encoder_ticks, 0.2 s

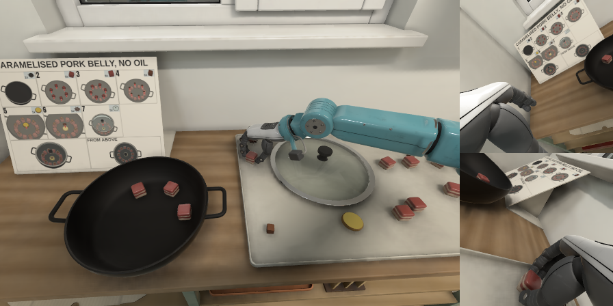R joints 79 70 -72 106 74 -36 6, 598 -290 25, 18 11 -98, 83 51 21, 26, tips 15 25 125, 21 67 126, 4 67 126. L joints 82 70 -12 134 90 -115 51, 410 330 264, 0 0 -100, -100 0 0, 96, tips 15 12 123, 21 -106 124, 4 -106 125. Torso joints 149. Base. Head -26 42. Camera 218 -36 437, 67 -32 -66, -43 -90 0
2953,2841,1227,3253,2892,1636,2122,26,15,25,125,21,67,126,4,67,126,2986,2846,1912,3572,3067,737,2625,96,15,12,123,21,-106,124,4,-106,125,149,0,0,2048,1757,2521

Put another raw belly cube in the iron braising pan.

2954,2843,1228,3254,2895,1634,2120,11,15,32,123,21,63,124,4,65,124,2986,2846,1912,3572,3067,737,2626,96,15,12,123,21,-106,124,4,-106,125,149,0,0,2048,1759,2521
